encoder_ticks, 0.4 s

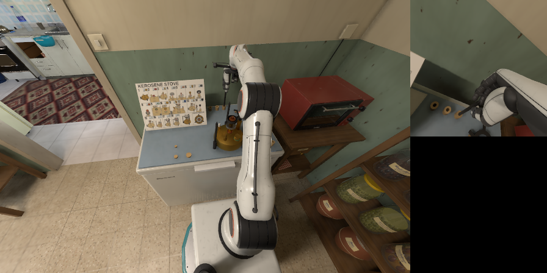R joints 10 40 59 -13 51 -14, 857 -123 195, 0 0 -100, 99 -17 0, 15, tips 21 48 176, 34 85 178, 9 85 177, -14 57 92, -30 55 83. Torso joints 495. Base. Head -8 50. Camera 19 145 708, 64 -9 -77, -14 -99 0
2166,2506,2714,1897,2632,1887,15,21,48,176,34,85,178,9,85,177,-14,57,92,-30,55,83,495,0,0,2048,1956,2616

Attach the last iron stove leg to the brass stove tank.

2163,2506,2713,1894,2632,1891,16,21,48,176,34,85,178,9,85,177,-14,58,93,-30,55,84,495,0,0,2048,1956,2616
